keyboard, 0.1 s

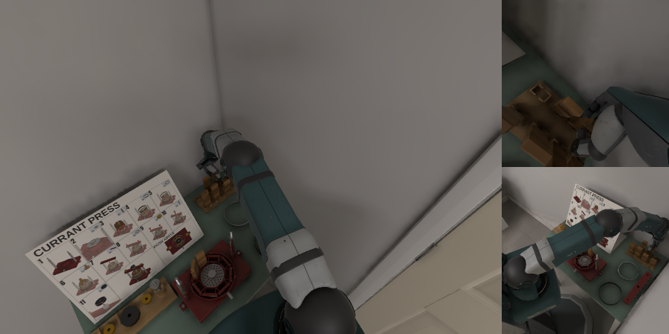R -155 814 701, 35 90 -25, -61 42 67, 9, tips 17 26 106, 19 57 108, 6 44 69. Base. Camera 875, 0 72 69, 100 0 0

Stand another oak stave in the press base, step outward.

> x3
